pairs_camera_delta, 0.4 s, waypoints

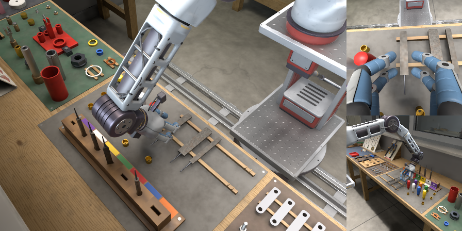R -22 29 910, 44 12 89, 69 59 -42, 27, tips 18 -22 147, 18 22 146, -18 22 147, -18 -22 146. Camera 786, 0 -63 -78

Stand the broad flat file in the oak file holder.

position x=-1 y=+17 z=+21 grip=-10 thumb thumb_x=+0 thumb_y=+5 thumb_z=+0 index index_x=+0 index_y=-5 index_z=+0 middle middle_x=+0 middle_y=-5 middle_z=+0 ring ring_x=+0 ring_y=+5 ring_z=+0
